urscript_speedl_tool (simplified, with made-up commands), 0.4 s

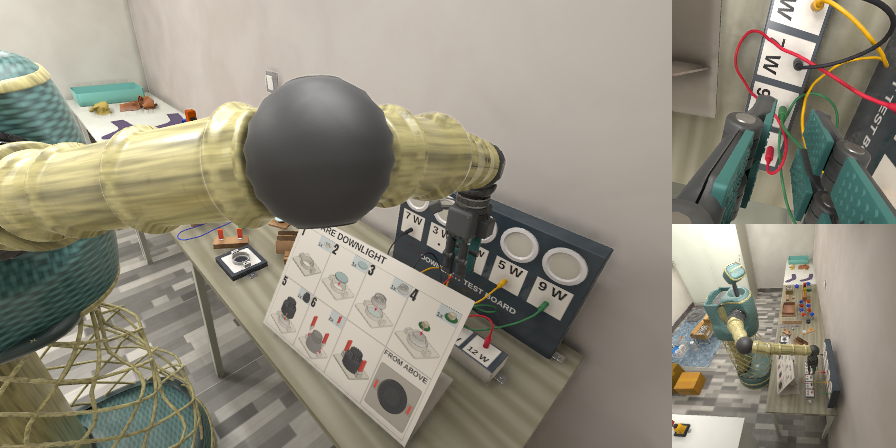R 288 476 606, 4 100 -5, 77 0 64, 23. Base. Camera 685, 2 53 85, 100 -4 0

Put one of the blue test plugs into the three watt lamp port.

speedl(in_tool([0.039, 0.003, -0.002, -0.04, 0.03, 0.07]), a=5)
rq_move(189)
set_base([0.000, 0.000, 0.000])
